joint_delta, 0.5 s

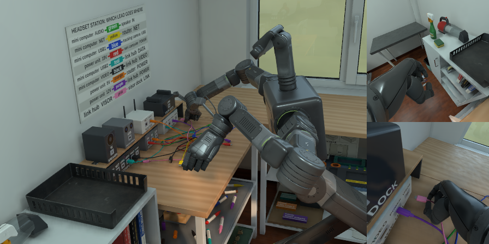R joints 105 77 -123 85 -131 71 -35, 466 -653 12, 38 -13 -92, -37 -93 -2, 0, tips 17 41 104, 19 55 107, 6 45 62, -10 43 56, -22 42 51. L joints 138 81 -101 140 -108 100 -61, 400 334 269, 35 -22 -91, -53 -85 0, 7, tips 17 -31 107, 18 -62 108, 6 -43 74, -10 -40 66, -22 -39 60. Torso joints 190. Base. Camera 331 1512 907, 6 -92 -38, -100 -5 -6

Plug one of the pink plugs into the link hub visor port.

R489480502467507474484500t502511494i502489493m500500500r500499500l500500500 L500500500500500500500499t500500500i500500500m500500500r500500500l500500500 B500500500
